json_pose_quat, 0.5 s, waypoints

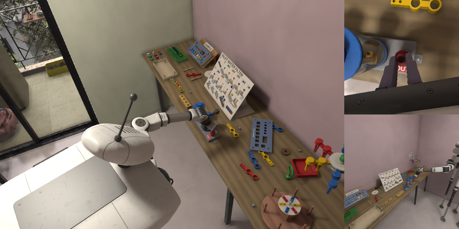R 813 286 92, 43 5 -90, 9 -100 -1, 16. Base. Camera 48 -523 1334, 37 61 -70, 80 -59 -10
{"arm": {"position": [0.813, 0.286, 0.092], "rotation": [0.015, -0.974, -0.045, -0.220], "gripper": 0.016}, "base": [0.000, 0.000, 0.000]}

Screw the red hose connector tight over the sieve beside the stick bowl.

{"arm": {"rotation": [0.016, -0.976, -0.047, -0.212], "gripper": 0.028}}
